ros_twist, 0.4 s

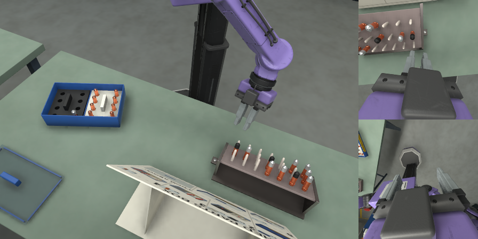R 353 -234 1441, 0 0 -100, 0 -100 0, 94. L 36 649 978, 30 26 -92, 56 -82 -5, 21. Base. Camera 359 1046 1587, -19 -59 -79, -97 26 4

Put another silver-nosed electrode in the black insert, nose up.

right_twist: {linear: {x: 0.000, y: 0.000, z: 0.000}, angular: {x: 0.00, y: 0.00, z: 0.00}}
right_gripper: {position: 0.094}
left_twist: {linear: {x: -0.188, y: 0.143, z: 0.008}, angular: {x: 0.06, y: -0.16, z: 0.35}}
left_gripper: {position: 0.022}
cmd_vel: {linear: {x: 0.000, y: 0.000}, angular: {z: 0.000}}
